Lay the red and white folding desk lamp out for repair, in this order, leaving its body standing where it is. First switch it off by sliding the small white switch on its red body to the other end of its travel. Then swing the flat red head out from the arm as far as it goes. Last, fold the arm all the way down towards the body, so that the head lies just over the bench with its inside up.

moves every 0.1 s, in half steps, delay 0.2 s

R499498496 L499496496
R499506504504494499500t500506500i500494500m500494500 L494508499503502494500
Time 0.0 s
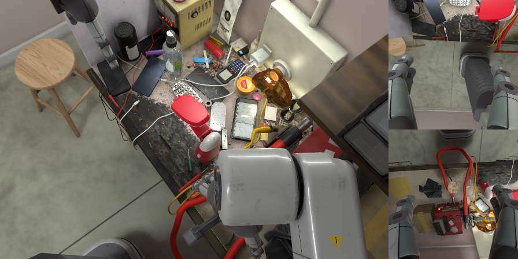C567 R523635270500600500439500579126t500425646i512574647m488574647e536592178 L455629358500600500561500421126t500575645i512426647m488426647e364574325

R500520514508486497500t500512500i500489500m500489500 L487528506508506485500
R498536524515480496500i500489500m500489500 L480552511512508475500
R497544532517474494500t500510499i500490499m500490499 L476572515515510470500
R499548534519472493500t500507500i500489500m500489500 L478588513515510468500
R499548534519472493500t500506500i500491500m500491500 L482592512515510468500
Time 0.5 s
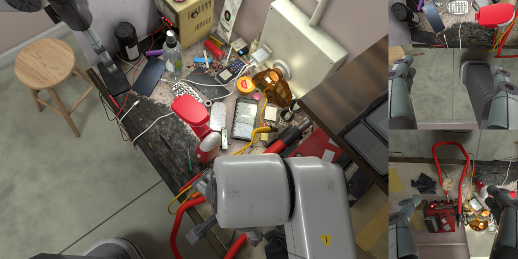C567 R523641274502600507430496572109t500436646i512562647m488562647e537594178 L453637360513599506557498418126t500575645i512426647m488426647e355580327

R500540526517476494500t500505500i500495500m500495500 L489580504514510474500
R501530518513482496500t500499500i500499500m500499500 L496560497511508479500
R502520512510486498500t500505501i500493500m500493500 L503542494508506485500e475580504
R501518510508488497500t500499500i500499500m500499500 L503538494508504487500
R501518510508488497500t500503500 L499538496508504487500
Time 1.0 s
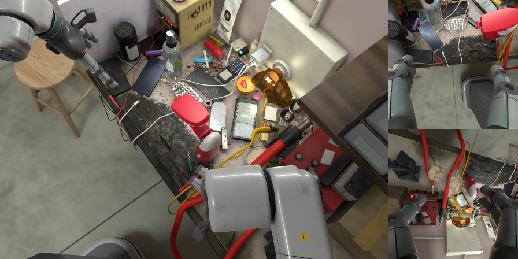C567 R523652283504598521416491554093t500443646i512553647m488553647e540601178 L450658363537592514549494413126t500575645i512426647m488426647e336614333

R499526518513484496500 L501556494509506483500
R500540528517476494500t500503500 L510582489512508475500
R500546530519474495500 L523590483515508470500
R502546531519474495500 L532586476515510470500
R502542531517476494500 L539578469514510472500
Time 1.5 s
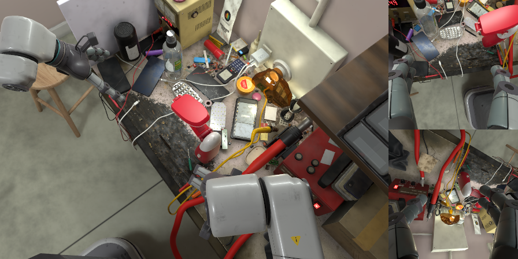C567 R523660289503594533408489538088t500446646i512552647m488552647e541606178 L453674362553582520543494410126t500575645i512426647m488426647e330608327

R500540528517476494500 L546574464512510471500
R500540528517476494500 L552570461512510473500
R500544530517474494500 L559564454512510473500
R501548533519472493500 L571564446514508474500
R501550535521470493500e503546507 L579560441514510474500
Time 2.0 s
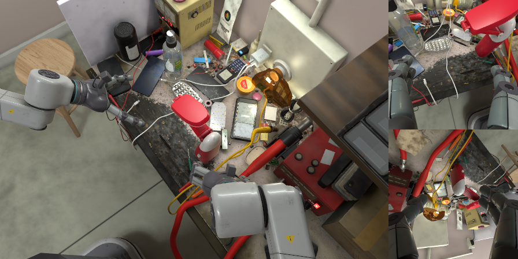C567 R523672298498588547402490515088t500447646i512552647m488552647e543616178 L465694354573564523533495406126t500575645i512426647m488426647e332622331

R503548535521472493500 L579550441512510475500e545644499
R501550535521472493500 L578542441511508477500e542656478
R501548535521472493500 L568536447509504481500e537652457
R501550533519470495500 L555522460508504485500e533620454
R501546533519472495500 L534512475505502491500e522578463
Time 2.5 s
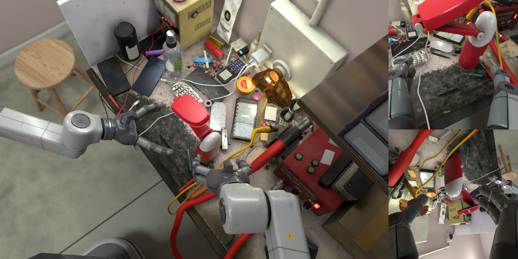C567 R523686308489579560401496487088t500447646i512552647m488552647e544629180 L486708339587545522525499403126t500575645i512426647m488426647e342657333

R500540528517476494500 L516504486503502494500e513542480
R501528520513484496500 Le505516493
R501512508508492497500
L498496498
hold
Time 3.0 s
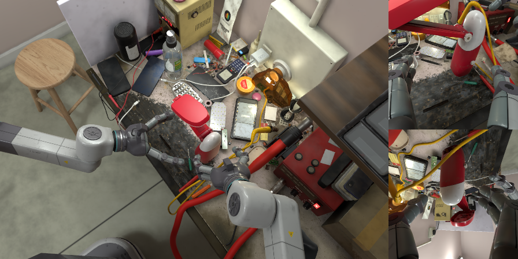C567 R524697316479571567406503467088t500447646i512552647m488552647e542644183 L493711335590539522523500403126t500575645i512426647m488426647e347675325

R498498498
hold
L500498498
R499496496
R497494495 L499496496
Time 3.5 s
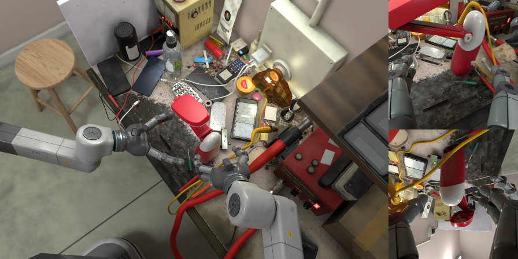C567 R523697317479570568406504466088t500447646i512552647m488552647e541645183 L493711335590539522523500403126t500575645i512426647m488426647e346675325

R499494496 L499494496
hold
hold
hold
L515504508
L532510519e531530493
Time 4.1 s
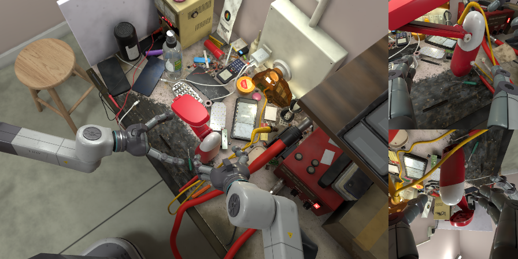C567 R523696316479571568406504466088t500447646i512552647m488552647e542645183 L493711335590539522524500403126t500575645i512426647m488426647e347675325

L543514527e542544486
L545518527e546538491
L537516522e541524498
L526514514e532514501
L511516506500500502500e519512497
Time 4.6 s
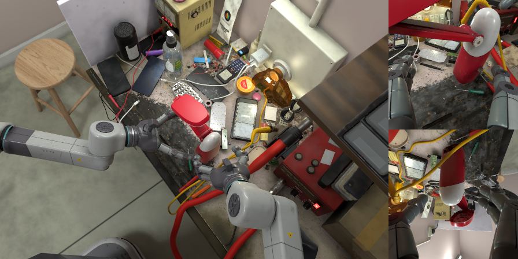C567 R523697316479571568406504466088t500447646i512552647m488552647e542645183 L501715340590539522523500403126t500575645i512426647m488426647e354682323

L504516501e511514494
L500518498e507514491
L498520498e506514489
L498518500e506512489
R498500500 L498518498e507512491
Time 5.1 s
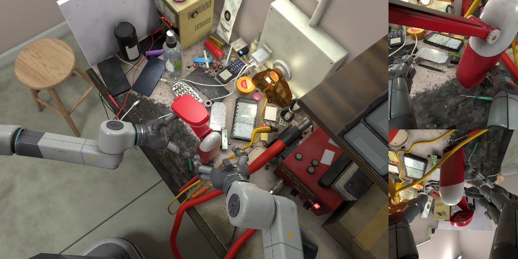C567 R523696316479571568406504466088t500447646i512552647m488552647e542645183 L505720342589539521523500403126t500575645i512426647m488426647e358686322

R497510510 Le507508495
R495524521 L496504497
R495532532 L482494499
R493536535498500500500 L461484502
R491536535 L445460506504500501500e449474501
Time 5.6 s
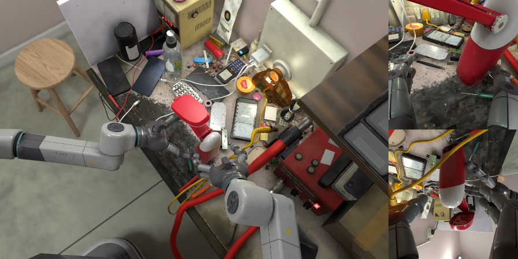C567 R523699319479571568406504466088t500447646i512552647m488552647e540646186 L505723342590539521523499403126t500576645i512426647m488426647e358688320

R489532533t500502500i500498500m500498500 L439442505506500499500e442460508
R490526527t500504500i500496500m500496500 L452418507512500500500e456444524
R493520519 L476400509520500503500
R499510510t500503500i500495500m500495500 L501398510520502503500
Ri500495500m500495500 L515412508516502500500
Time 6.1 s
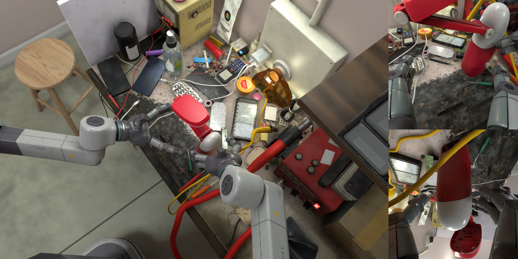C567 R521709328478571567406503466085t500449646i512550647m488550647e535652196 L492712344589538523523504403126t500575645i512426647m488426647e346678322

Rt500502500i500495500m500495500 L525438506
Rt500502500i500495500m500495500 L526464504504500501500
R499496496t500503500i500495500m500495500 L516484500
Rt500503500i500495500m500495500
Rt500503500i500495500m500495500
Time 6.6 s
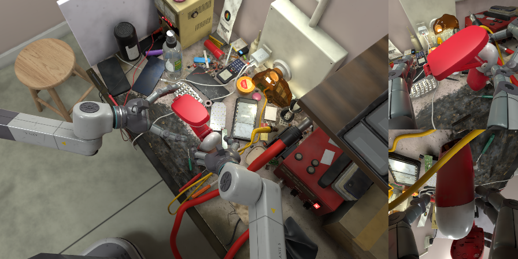C567 R520711330478571567406504466075t500452646i512544647m488544647e534653198 L496693347589537527522515404126t500575645i512426647m488426647e348670330

Rt500503500i500501500m500495500
Rt500504500i500501500m500495500
Ri500502500m500495500
Rt500504500m500495500
Rt500505500m500495500
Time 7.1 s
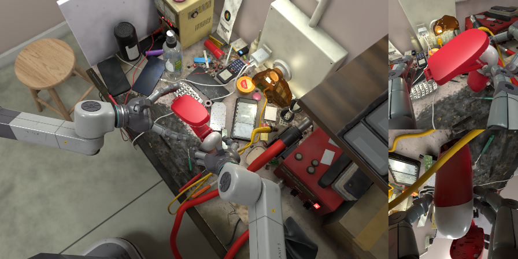C567 R520711330479571567406504466065t500456646i512541647m488537647e534653198 L496693347589537527522516404126t500575645i512426647m488426647e349670330

Rm500495500
R501496496t500501500i500499500m500499500
Rt500505499i500496500m500496499
Rt500509498i500492499m500493498
Rt500512498i500491499m500490498
hold
Rt500512498i500491499m500489498 L508494503
L522494515500498500500
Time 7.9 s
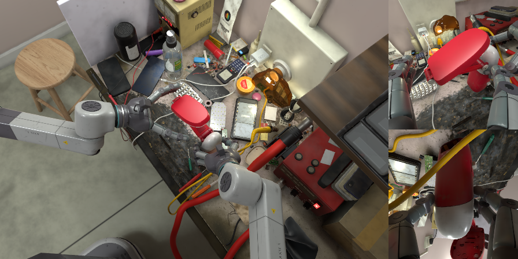C567 R521711330479571567406504466057t500461646i512539647m488533647e534653197 L497693347589537527522515404126t500575645i512426647m488426647e349670330

L532492527500496500500e539510510
R498498498 L538484532500494500500e544506515
L524464530500492498500
R499498496 L499446518500490500500
L479428517500488500500
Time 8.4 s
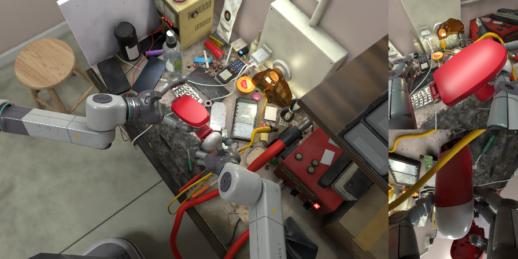C567 R521711330479571567406503466057t500461646i512539646m488532647e534653197 L504691353588537529525515404126t500576645i512426647m488426647e356671332

L469428520498486500500
L464436525498486498500
L459446532500488498500t500498501
L454454538500488500500e466448509
L449462541498488500500
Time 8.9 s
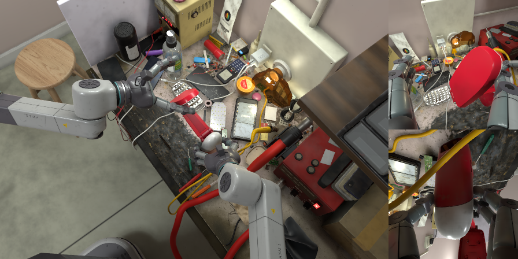C567 R520711330479571567406503466057t500461645i512539646m488532647e534653197 L497675360585536538536514408126t500576645i512426647m488426647e353664335

L447472543498488500500
L445484544498490500500
L445494546500490500500
L444504548500488500500
L452510539498488500500
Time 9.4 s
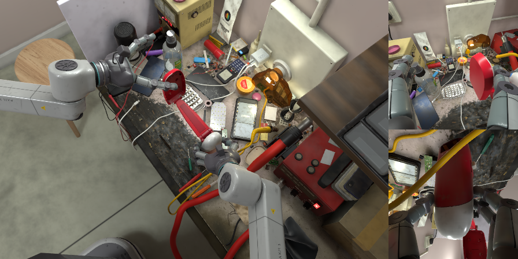C567 R520711330479571567406504466057t500461645i512539646m488532647e534653197 L483668372581536546545513411126t500575646i512426647m488426647e342649336

L468510526
L478508515500496500500
L482506512500496500500e494488499
L482508510500496500500e494504499
L480512509
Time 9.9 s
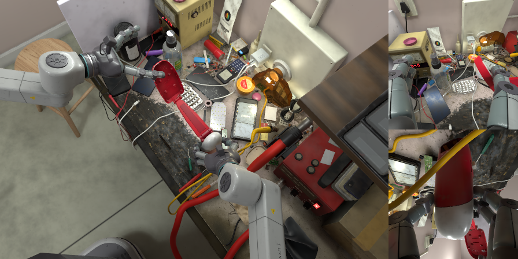C567 R520711330479571567406503466057t500461645i512539646m488532647e534653197 L474671381577537552551512415126t500575646i512426647m488426647e336634335

L476514513500496500500
L476516515t500499500e486548484
L480516515500498500500e490546484
L480522513e490548482
L482522512500500500500e492544483
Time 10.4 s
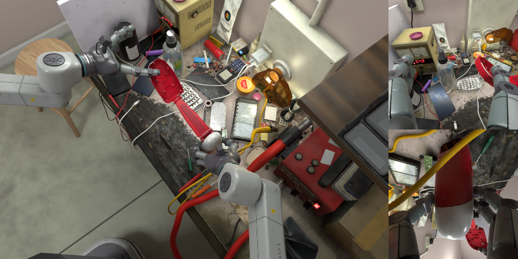C567 R520711330479571567406504466057t500461645i512539646m488532647e534653197 L470675385576537553553511416126t500575646i512426647m488426647e333641332

L484522510498500500500e496538485
L487518508e499528490
L491512505e501518494
Le502506500
hold
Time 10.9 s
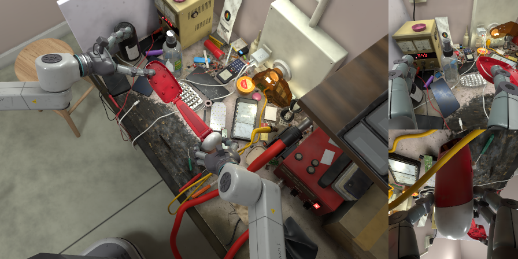C567 R520711330479571567406504466057t500461645i512539646m488532647e534653197 L466682388576538553554510416126t500574645i512426647m488426647e331652327

Lt500500501
hold
hold
Lt500500499
hold
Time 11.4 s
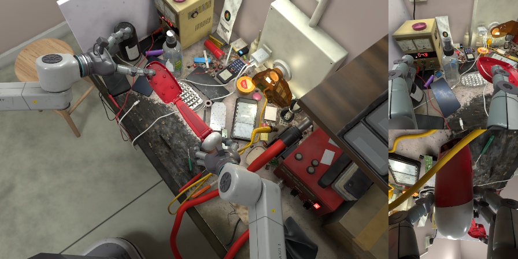C567 R520711330479571567406504466057t500461645i512539646m488532647e534653197 L466682389576538553554510416126t500575646i512426647m488426647e331653327

L499494496
hold
hold
hold
L510504485493502491500e507532493
L524512471485502482500t500500501e517568482
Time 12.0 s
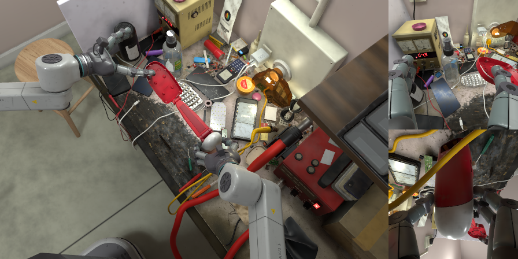C567 R520711330479571567406504466057t500461645i512539646m488532647e534653197 L466682388576538553554510416126t500575645i512426647m488426647e331653327

L540522459479504477500e529602470
L554526449477506474500e541606466
L561536442479506477500
L564542439481504481500
L562544438486504486500
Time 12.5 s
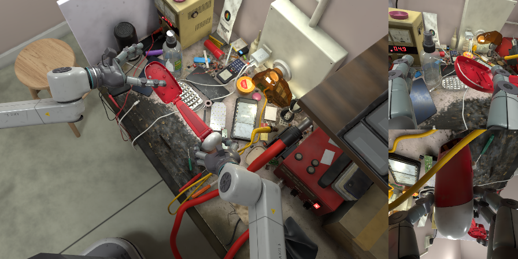C567 R520711330479571567406504466057t500461645i512539646m488532647e534653197 L476688379584531545551487415126t500575646i512426647m488426647e336671321

L560538438491502491500
L551530445498502498500e549552471
L542524452505502505500e541534482
L522514473512500512500e527514498
L508512487518500515500e515502508
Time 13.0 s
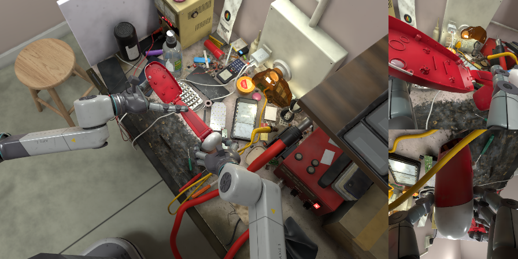C567 R520711330479571567406504466057t500461645i512539646m488532647e534653197 L492698364587528540547476415126t500575646i512426647m488426647e350692311

L498516498514500512500
L495520503
L493526503
L494534501502500502500t500498500
L496536499507500507500
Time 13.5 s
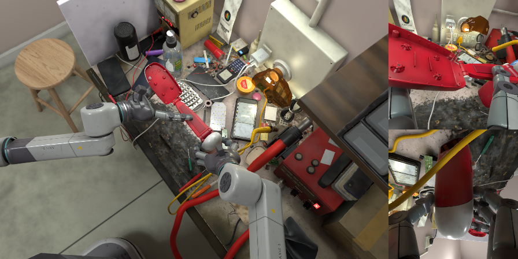C567 R520711330479571567406504466057t500461645i512539646m488532647e534653197 L493703363585531543549488413126t500577645i512426647m488426647e353694310

L496536499512500514500
L491538509512500512500t500497501
L483542518509500507500
L482548515507498507500e499506490
L489548506509498509500t500498501
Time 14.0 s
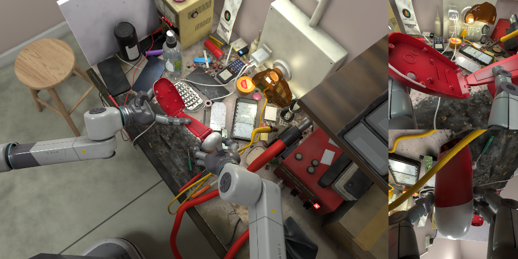C567 R520711330479571567406504466057t500461645i512539646m488532647e534653197 L492712365583532545549494413126t500576645i512426647m488426647e354696307

L505544491514502514500
L524534477518508517500
L528520476516508516500
L523512479512508512500t500502500
L521506481509508509500t500502499
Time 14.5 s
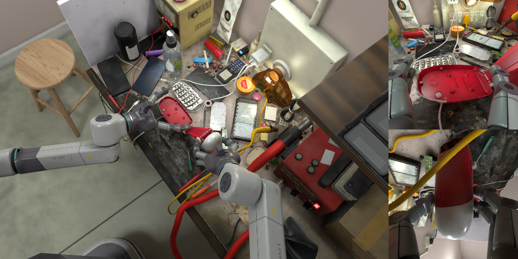C567 R520711330479571567406504466057t500461645i512539646m488532647e534653197 L493723364581536547547509412126t500572646i512426647m488426647e355699305

L521504481507506507500t500503499
L519504483503506505500
L516506484t500504499
L510504489500502500500t500504498
Lt500505498
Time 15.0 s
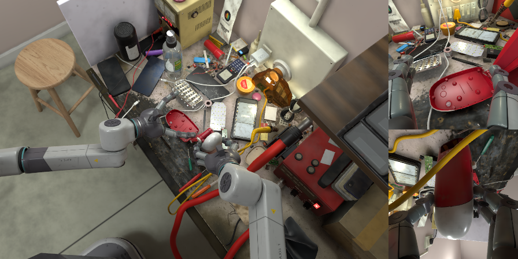C567 R521711329479571567406504466057t500461645i512539646m488532647e534653197 L498725360581539544541517410126t500572647i512426647m488426647e359698307

hold
Lt500505498
Rt500509499i500494500m500493499 L499496496
Rt500503500i500498500m500498500 L488488498t500505497
Rt500499500i500501500m500501500 L475480502t500506497
Rt500499500i500501500m500501500 L464474501t500503499e465476517
Rt500498500i500502500m500502500 L458470494t500498501
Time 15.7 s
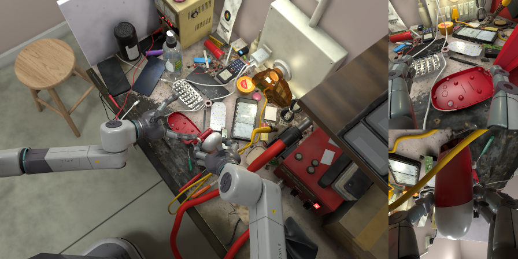C567 R521711329479571567406503466058t500461646i512539646m488532647e534653197 L498725359581539544540517410126t500575645i512426647m488426647e359699307

Rt500498500i500503500m500503500 L454464483
Rt500495500i500506500m500507500 L449456474t500497501
Rt500489500i500511500m500515500 L444454467
R501494494t500485500i500515500m500519500 L444452466e441464499
R504484484t500483500i500517500m500521500 L446456466e445462500
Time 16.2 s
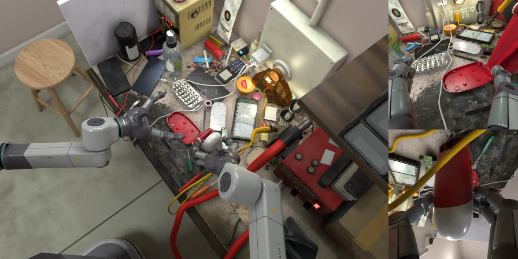C567 R520711330479571567406504466065t500457646i512542646m488536647e534653197 L487717357581539544541517410126t500576645i512426647m488426647e347692309

R508470473t500489500i500511500 L452458469
R514454458i500505500 L463468476
R516444448 L476478484
R516440444 L487488490
R516442448
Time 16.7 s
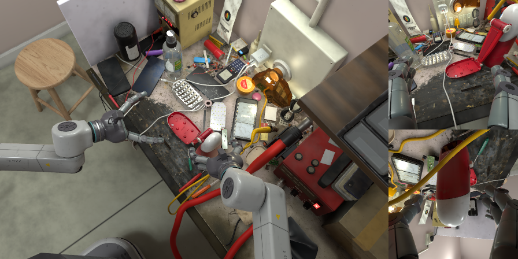C567 R522706325479571567406504466104t500438646i512561647m488559647e537650192 L474707349581539544540517410126t500576645i512426647m488426647e333683307

R512456459
R508470473
R502484486
hold
hold
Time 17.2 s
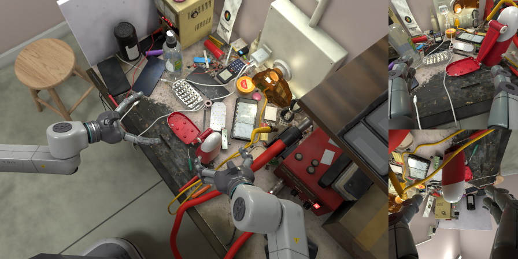C567 R526694313479571567406504466105t500438646i512561647m488560647e543643180 L472706348581539544541517410126t500576645i512426647m488426647e331682307

hold
hold
hold
hold
hold
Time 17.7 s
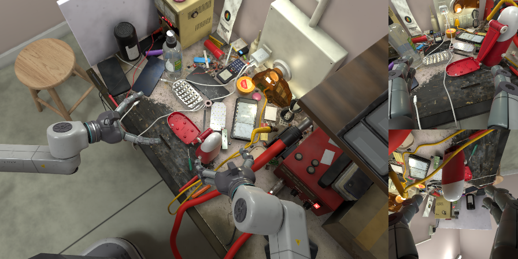C567 R526693313479571567406504466105t500438646i512561647m488560647e543643180 L472706348581539544541517410126t500576645i512426647m488426647e331682307

hold
hold
hold
hold
hold
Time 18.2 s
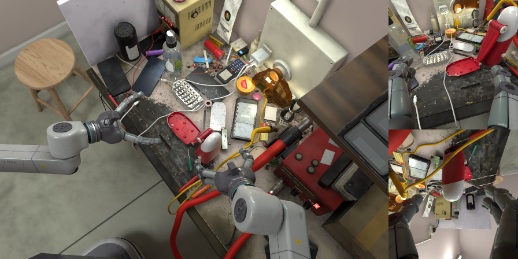C567 R526693313479571567406504466105t500438646i512561647m488560647e543643180 L472706348581539544541517410126t500576645i512426647m488426647e331682307

done
